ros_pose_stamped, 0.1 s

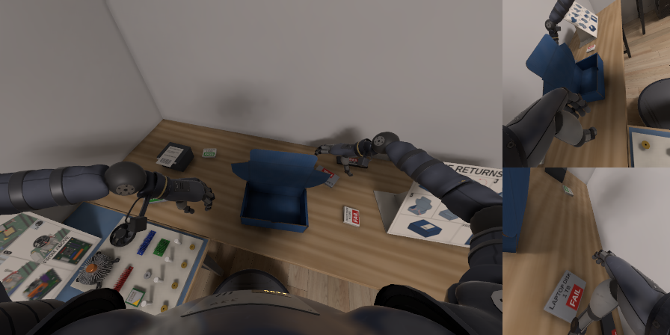R 582 -358 85, 0 0 -100, 70 72 0, 96, tips 16 -35 108, 21 128 108, 4 126 112, -13 127 108, -30 121 89. L 347 160 172, 0 0 -100, -29 96 -1, 30, tips 15 -24 124, 21 -69 125, 4 -70 125, -13 -70 122, -27 -72 109. Base. Head -1 52. Camera 125 -1 665, 61 -1 -79, -1 -100 0
right_pose: {position: {x: 0.5819, y: -0.3582, z: 0.0852}, orientation: {x: -0.376, y: -0.927, z: 0.000, w: 0.001}}
right_gripper: {position: 0.0960}
right_thumb: {thumb_x: 0.0163, thumb_y: -0.0354, thumb_z: 0.1079}
right_index: {index_x: 0.0209, index_y: 0.1278, index_z: 0.1085}
right_middle: {middle_x: 0.0038, middle_y: 0.1257, middle_z: 0.1116}
right_ring: {ring_x: -0.0126, ring_y: 0.1268, ring_z: 0.1084}
right_little: {little_x: -0.0297, little_y: 0.1205, little_z: 0.0889}
left_pose: {position: {x: 0.3466, y: 0.1599, z: 0.1723}, orientation: {x: -0.148, y: 0.989, z: -0.002, w: 0.001}}
left_gripper: {position: 0.0305}
left_thumb: {thumb_x: 0.0152, thumb_y: -0.0240, thumb_z: 0.1244}
left_index: {index_x: 0.0209, index_y: -0.0691, index_z: 0.1251}
left_middle: {middle_x: 0.0041, middle_y: -0.0697, middle_z: 0.1254}
left_ring: {ring_x: -0.0130, ring_y: -0.0703, ring_z: 0.1218}
left_little: {little_x: -0.0275, little_y: -0.0722, little_z: 0.1091}
base: {forward: 0.0000, left: 0.0000, turn_left: 0.000}
head: {pan: -0.010, tilt: 0.911}

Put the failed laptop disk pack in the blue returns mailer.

right_pose: {position: {x: 0.5820, y: -0.3582, z: 0.0852}, orientation: {x: -0.376, y: -0.927, z: 0.000, w: 0.001}}
right_thumb: {thumb_x: 0.0156, thumb_y: -0.0363, thumb_z: 0.1060}
right_index: {index_x: 0.0213, index_y: 0.1294, index_z: 0.1066}
right_middle: {middle_x: 0.0038, middle_y: 0.1303, middle_z: 0.1078}
right_ring: {ring_x: -0.0126, ring_y: 0.1306, ring_z: 0.1042}
right_little: {little_x: -0.0306, little_y: 0.1247, little_z: 0.0842}
left_gripper: {position: 0.0307}
left_thumb: {thumb_x: 0.0152, thumb_y: -0.0241, thumb_z: 0.1244}
left_index: {index_x: 0.0210, index_y: -0.0697, index_z: 0.1257}
left_middle: {middle_x: 0.0041, middle_y: -0.0698, middle_z: 0.1250}
left_ring: {ring_x: -0.0128, ring_y: -0.0705, ring_z: 0.1222}
left_little: {little_x: -0.0276, little_y: -0.0722, little_z: 0.1091}
